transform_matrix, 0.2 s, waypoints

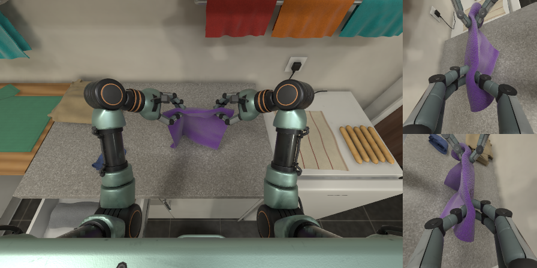R 521 -63 376, 38 65 -66, 86 0 51, 4, tips 0 -11 146, 12 9 148, -12 11 147. L 522 74 377, 40 -62 -67, -86 1 -52, 7, tips 0 14 146, 12 -8 148, -12 -11 147. Base. Head 0 56. Camera 125 -1 829, 56 0 -83, 0 -100 0
right matrix: -0.331 0.863 0.382 0.521 0.761 0.004 0.649 -0.063 0.558 0.505 -0.658 0.376; gripper: 0.004; thumb: 0.000 -0.011 0.146; index: 0.012 0.009 0.148; middle: -0.012 0.011 0.147
left matrix: -0.329 -0.857 0.397 0.522 -0.781 0.011 -0.625 0.074 0.531 -0.515 -0.673 0.377; gripper: 0.007; thumb: 0.000 0.014 0.146; index: 0.012 -0.008 0.148; middle: -0.012 -0.011 0.147
base: 0.000 0.000 0.000
head: 0.000 0.980

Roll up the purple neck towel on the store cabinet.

right matrix: -0.306 0.873 0.381 0.532 0.781 0.002 0.624 -0.065 0.544 0.489 -0.682 0.366; gripper: 0.000; thumb: 0.000 0.001 0.141; index: 0.012 -0.002 0.143; middle: -0.012 0.001 0.143
left matrix: -0.310 -0.869 0.385 0.532 -0.790 0.010 -0.612 0.072 0.529 -0.494 -0.690 0.366; gripper: 0.001; thumb: 0.000 0.002 0.141; index: 0.012 0.004 0.143; middle: -0.012 -0.002 0.144
head: 0.000 0.974
